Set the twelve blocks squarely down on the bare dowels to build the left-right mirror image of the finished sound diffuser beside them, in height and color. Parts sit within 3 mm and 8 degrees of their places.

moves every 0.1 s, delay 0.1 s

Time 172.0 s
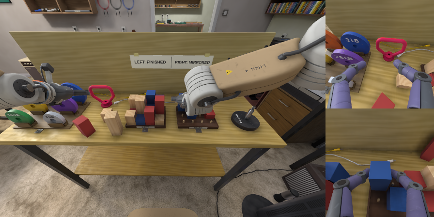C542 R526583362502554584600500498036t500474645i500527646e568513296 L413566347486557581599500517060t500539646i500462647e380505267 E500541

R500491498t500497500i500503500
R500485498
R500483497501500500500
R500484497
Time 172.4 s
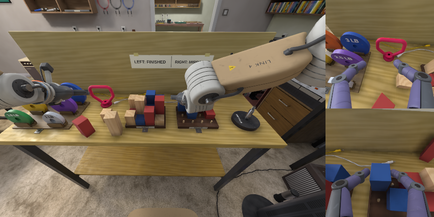C542 R526580362502555584600500498043t500470645i500530646e568511295 L413566347486557581599500517060t500539646i500462647e379505266 E500541

hold
R501496499t500499500i500501500
Rt500498500
Rt500498501
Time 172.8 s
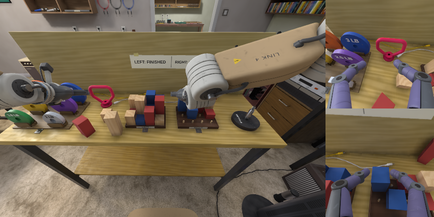C542 R526576362502554584600500498044t500470645i500531646e569509294 L413566347486557581599500517060t500539646i500462647e379505266 E500541

Rt500503501i500496501
hold
Rt500505500i500495500
Rt500505500i500494500
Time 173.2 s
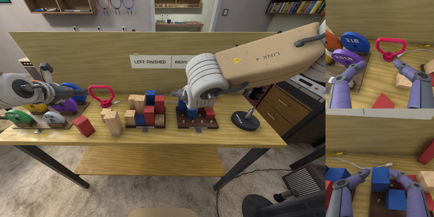C542 R526576362502554584600500498041t500471646i500529647e569508294 L413566347486557581599500517060t500539646i500462647e379505266 E500541

Rt500505500i500494500
Rt500505500i500495500
Rt500505500i500494500
Rt500505500i500494500
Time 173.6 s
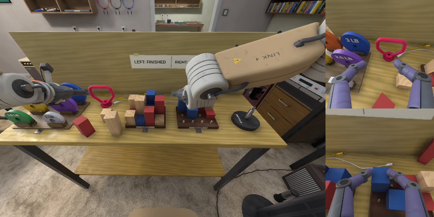C542 R526576362502554584600500498028t500478646i500522647e569508294 L413566347486557581599500517060t500539646i500462647e379505266 E500541

Rt500505500i500495500
Rt500505500i500494500
Rt500505500i500494500
Rt500505500i500494500
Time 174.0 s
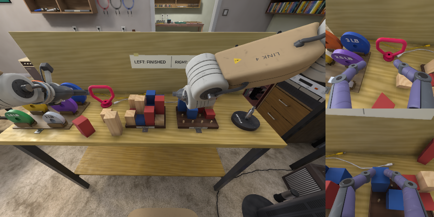C542 R526576362502554584600500498015t500484646i500516647e569508294 L413566347486557581599500517060t500539646i500462647e379505266 E500541

Rt500505500i500494500
Rt500505500i500494500
Rt500505500i500494500
Rt500505500i500494500
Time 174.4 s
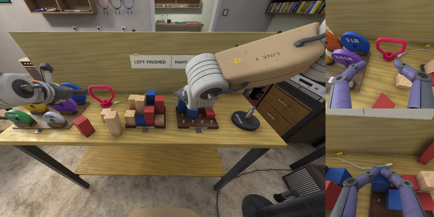C542 R526576362502554584600500498004t500489646i500510647e569508294 L413566347486557581599500517060t500539646i500462647e379505266 E500541

R501500499t500501500i500497499
R502503498t500508496i500488494
R502507497t500511495i500483492
R502511497i500485493
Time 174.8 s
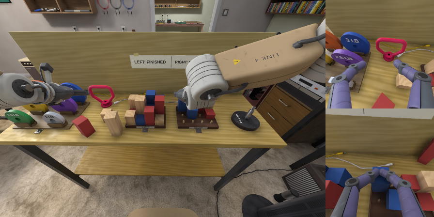C542 R526576362502554584600500498000t500492646i500506647e569509294 L413566347486557581599500517060t500539646i500462647e379505266 E500541

R503515498t500519490i500472483
R503519498t500525485i500463474
R503520499i500464474
R503517499
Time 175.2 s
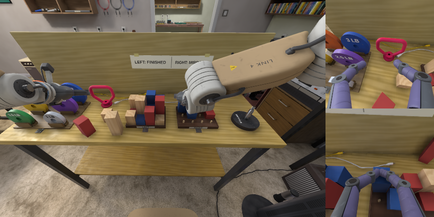C541 R526579362501552585600501498000t500494645i500504646e569511296 L413566347486557581599500517060t500539646i500462647e380505267 E500541

hold
R505515498496500499500
hold
hold
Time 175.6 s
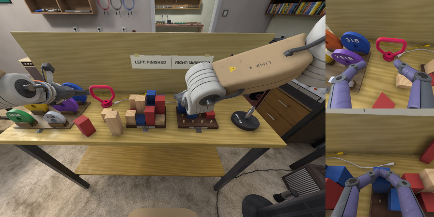C541 R526579363500552586600502499000t500494645i500504646e569512296 L413567348486557581599500517060t500539646i500462647e380505268 E500541

R503508498t500524486i500465476 L502490499
R502503498t500512492i500479486 L502481498499500500500
R502500499t500487500i500509498 L503472496
R502498499t500472501i500530501 L503468495499500500500
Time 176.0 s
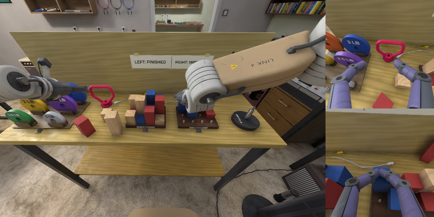C541 R526579362501553585600501499000t500494645i500504646e569511295 L413563347486558580599500517060t500539646i500462647e380504266 E500541

R500495498t500473502i500533502 L502471495
R500494497500499500500t500472501i500527502 L502478496499500500500
R503492497500497500500t500488500 L501488497
R508490497500494500500t500496500
